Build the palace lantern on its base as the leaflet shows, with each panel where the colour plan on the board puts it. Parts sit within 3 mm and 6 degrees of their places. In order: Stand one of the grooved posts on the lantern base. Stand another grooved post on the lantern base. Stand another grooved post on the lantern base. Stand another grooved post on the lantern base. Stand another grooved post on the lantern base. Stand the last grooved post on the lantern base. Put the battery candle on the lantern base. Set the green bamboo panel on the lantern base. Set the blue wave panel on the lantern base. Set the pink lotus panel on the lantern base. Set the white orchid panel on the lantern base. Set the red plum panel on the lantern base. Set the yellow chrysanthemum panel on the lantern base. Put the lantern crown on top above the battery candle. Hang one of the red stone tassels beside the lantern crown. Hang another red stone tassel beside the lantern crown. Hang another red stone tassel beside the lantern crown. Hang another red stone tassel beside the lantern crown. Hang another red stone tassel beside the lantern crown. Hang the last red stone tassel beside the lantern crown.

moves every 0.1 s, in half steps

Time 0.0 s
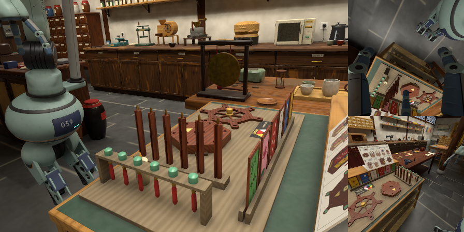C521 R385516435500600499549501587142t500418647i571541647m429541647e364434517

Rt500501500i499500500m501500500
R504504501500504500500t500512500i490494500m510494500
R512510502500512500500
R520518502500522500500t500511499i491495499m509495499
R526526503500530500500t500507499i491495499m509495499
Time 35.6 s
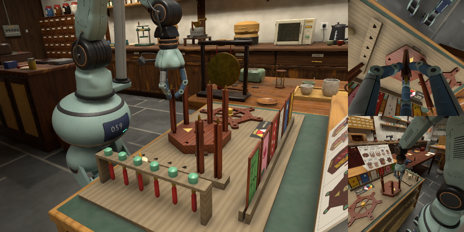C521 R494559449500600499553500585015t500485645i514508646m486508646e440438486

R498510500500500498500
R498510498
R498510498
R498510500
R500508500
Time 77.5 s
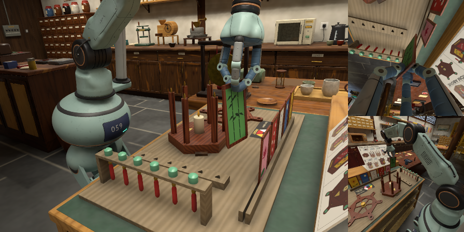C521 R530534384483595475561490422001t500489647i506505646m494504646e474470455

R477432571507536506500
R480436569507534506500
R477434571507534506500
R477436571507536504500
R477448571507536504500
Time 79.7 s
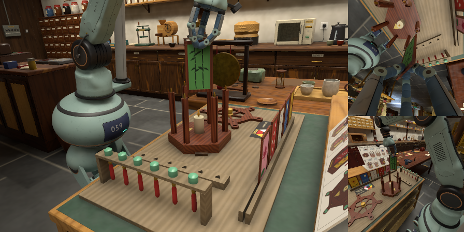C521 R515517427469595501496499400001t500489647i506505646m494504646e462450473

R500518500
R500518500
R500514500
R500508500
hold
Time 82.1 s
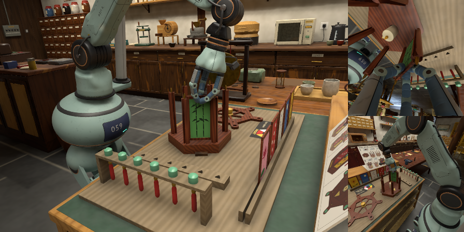C521 R515557427469595501496500400001t500489647i506505646m495504646e470458468

R500510500
hold
hold
Rt500509496i491494494m509494494
R500498500t500503499i497498498m503498498
Rt500499500i501501500m499501500
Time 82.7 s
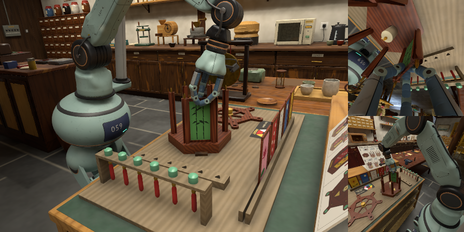C521 R515558427469595501496499400002t500489647i507505646m494505646e470459468

R500494500t500497500i503502500m497502500
R500484500t500495500i504502500m496502500
R500472500t500488499i510505500m489505500
R504450501t500492499
R510436502500498500500i508503500
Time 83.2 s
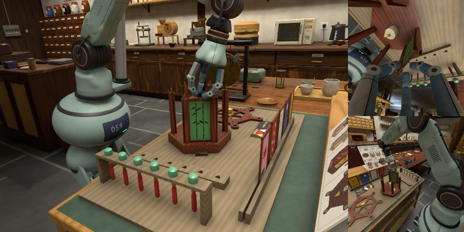C521 R516550427469595500496499400024t500478646i516510646m484510646e468457469

R525450505501492494500m496502500
R541478510504484491500t500501500
R549494512505476487500
R553498511504470482500
R557500512504468480500
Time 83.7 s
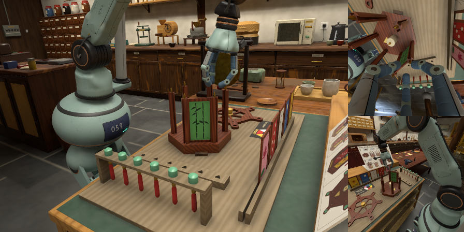C521 R528545430480598498516502401027t500479646i519510646m482511646e469456471

R563504513504470480500
R567506514504470478500
R567506514506468479500
R567504514506468479500
R567504514504470480500
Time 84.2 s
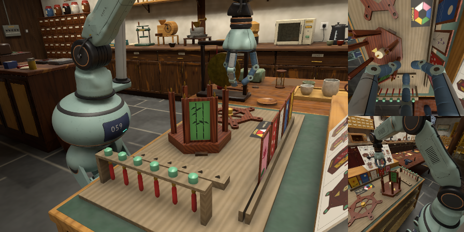C521 R546546434499600500545501410027t500479646i519510646m482511646e473459472

R567504514504470480500
R565504513504468478500
R565504513504468478500
R565504513506470479500
R567506514506470481500
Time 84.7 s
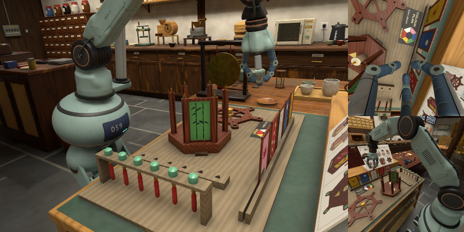C521 R565547438516599507568494427027t500479646i519510646m482511646e478465471

R565506511504468480500
R559508512504468478500
R555512511504472480500
R559522510502484488500
R565532513
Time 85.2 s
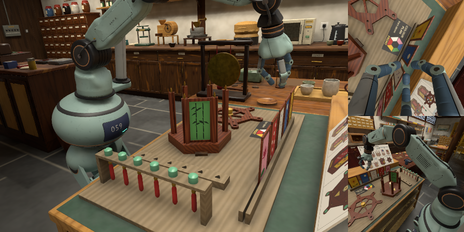C521 R581551442526595515582486444027t500479646i519510646m482511646e486475468

R561540513
R547544510500500498500
R525548505
R508546502
R502540500
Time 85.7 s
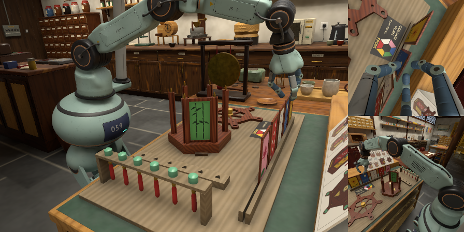C521 R590563444527595515582486444027t500479646i519510646m482511646e494489468

R500530500
R500518500
hold
hold
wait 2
Rt500504500i496498500m504497500
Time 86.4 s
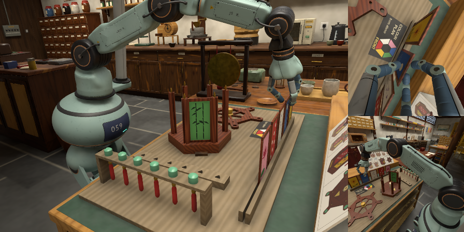C521 R590566444527595515581486444027t500479646i519510646m482511646e495490468

hold
Rt500504500
Rt500504500i496498500m504498500
Rt500504500i496498500m504498500
Rt500504500m504498500
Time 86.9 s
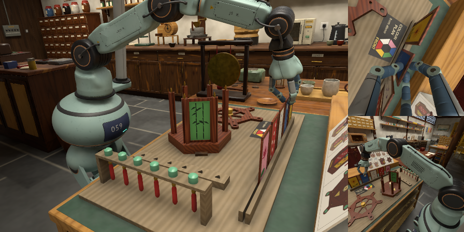C521 R590566444527595515581486444013t500486646i513507646m488507647e495490468

Rt500504500i496498500m504497500
Rt500504500i496498500m504497500
Rt500504500i496498500m504497500
Rt500499500i496497500m500500499
Ri495497500
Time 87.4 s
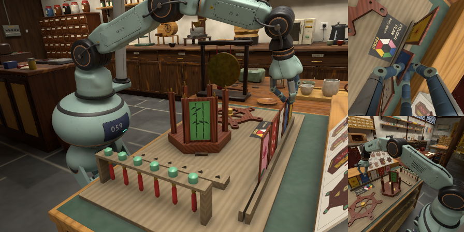C521 R590566444527595515581486444007t500488647i508506647m491506647e495490468

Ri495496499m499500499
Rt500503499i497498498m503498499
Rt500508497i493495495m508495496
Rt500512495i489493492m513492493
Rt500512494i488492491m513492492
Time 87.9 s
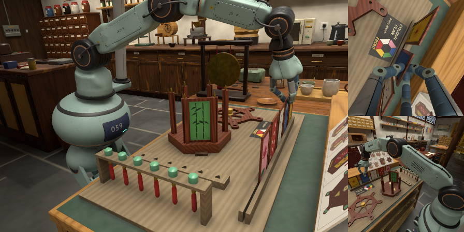C521 R590566444527595515581486444002t500489646i505504646m493505645e495490468

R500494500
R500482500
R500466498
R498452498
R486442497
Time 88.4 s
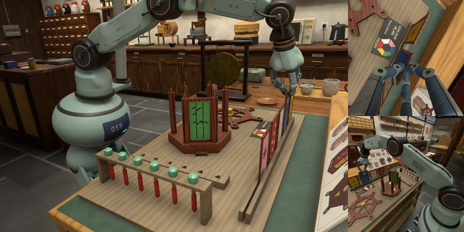C521 R589558443527595515581486444001t500489646i505504646m494505645e494488468

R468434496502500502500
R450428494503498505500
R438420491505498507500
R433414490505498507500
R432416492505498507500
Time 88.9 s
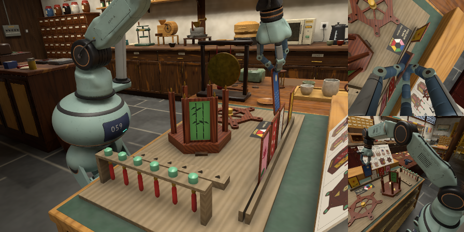C521 R574537441523596518582490444001t500489646i505504645m494504645e484472468

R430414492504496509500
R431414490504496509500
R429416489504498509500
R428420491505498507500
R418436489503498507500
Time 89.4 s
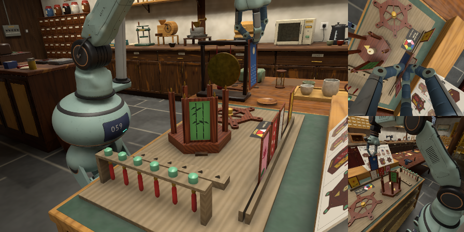C521 R555515439517596522584497446001t500489646i505504645m494504645e471459469

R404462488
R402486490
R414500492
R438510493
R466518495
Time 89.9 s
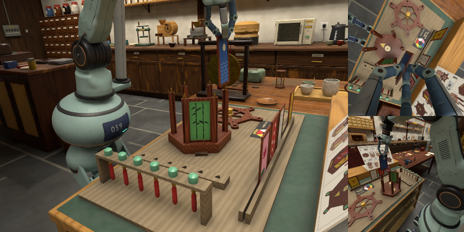C521 R533514437516596522584498446001t500489646i505504645m494504645e455446474

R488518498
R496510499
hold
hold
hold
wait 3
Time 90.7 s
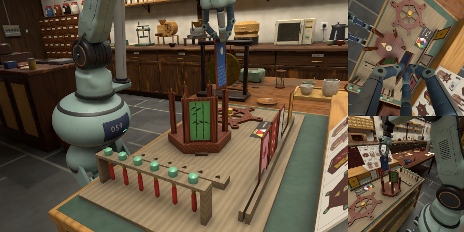C521 R533515436515596522584499446001t500489646i505504645m494504645e454446474

R502500500503498505500
R502502500505498507500
R504510501503500505500
R502514500502500502500
R500516500
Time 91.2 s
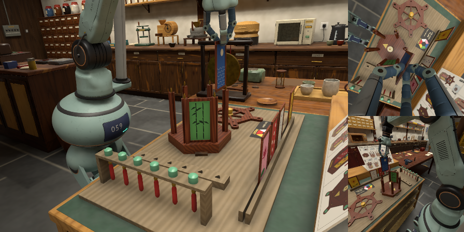C521 R533517437512596524585503447001t500489646i505504645m494504645e457448473

R500514500
R500508500
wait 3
R500500500
hold
hold
R500508500
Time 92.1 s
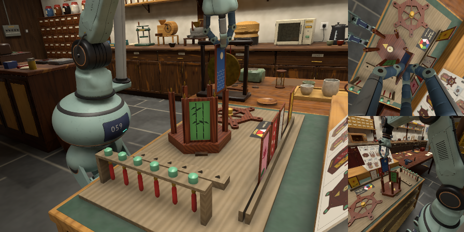C521 R533519437511596524585503447001t500489646i505504645m494504645e457448473

R500516500
R500526500
R498534500
R498550500
R500566500
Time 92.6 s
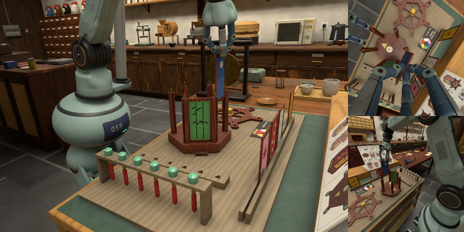C521 R533528437511596524585504447001t500489646i505504645m494504645e458449472

R500578500
R500584500
R500582500
R500578500
R498562502
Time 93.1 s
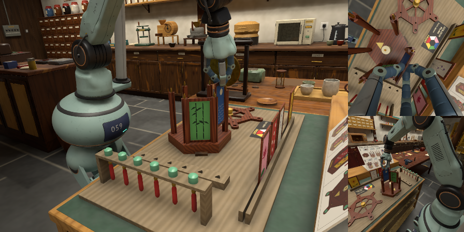C521 R533549436511596525585504447001t500489646i505504645m494504645e463453468

R498546502
R500528500
R500520500
hold
hold
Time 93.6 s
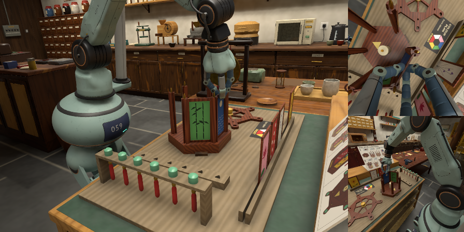C521 R533557437511596524585504447001t500489646i505504645m494504645e465455467

R500500500
hold
Rt500508496i492494494m509495495
R500498500t500503499i497498499m503498499
Rt500499500i501500500m499500500
R500496500t500497500i503501500m497501500
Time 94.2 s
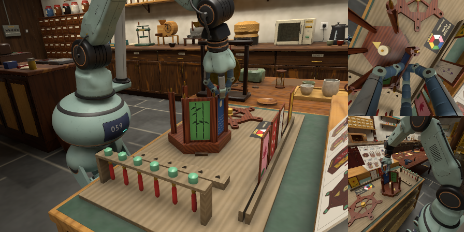C521 R533557437511596524585503447004t500487647i506505646m493505646e465455467

R500494500t500495499i504502499m496502499
R500486500t500489499i511506500m491505500
R500474498t500492500m491505501
R502456492t500496500i509504501
R506444483500500502500m496502501
